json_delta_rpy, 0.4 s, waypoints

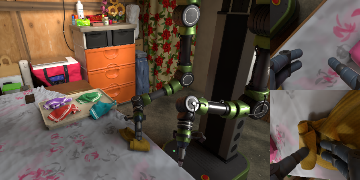R 459 -120 510, 34 58 -74, -37 -64 -67, 20, tips 0 -19 145, 12 18 146, -12 18 146. L 430 170 592, 0 0 -100, 74 67 0, 45, tips 0 32 146, 12 -30 146, -12 -30 147. Base. Camera 919 585 1192, -48 -77 -41, -85 53 0

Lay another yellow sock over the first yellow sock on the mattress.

{"right": {"position": {"x": -9.4, "y": -15.0, "z": 16.0}, "rotation": {"roll": -6.5, "pitch": 4.1, "yaw": -0.2}, "grip": 0.15, "thumb": {"thumb_x": 0.0, "thumb_y": 0.9, "thumb_z": 0.0}, "index": {"index_x": 0.0, "index_y": -0.7, "index_z": 0.0}, "middle": {"middle_x": 0.0, "middle_y": -0.1, "middle_z": -0.2}}, "left": {"position": {"x": 0.0, "y": 0.2, "z": -0.1}, "grip": 0.36, "thumb": {"thumb_x": 0.0, "thumb_y": 0.1, "thumb_z": -0.1}, "index": {"index_x": 0.0, "index_y": -0.1, "index_z": -0.1}, "middle": {"middle_x": 0.0, "middle_y": -0.9, "middle_z": -0.7}}, "base": {"forward": 0.1, "left": 0.0, "turn_left": 0.0}}
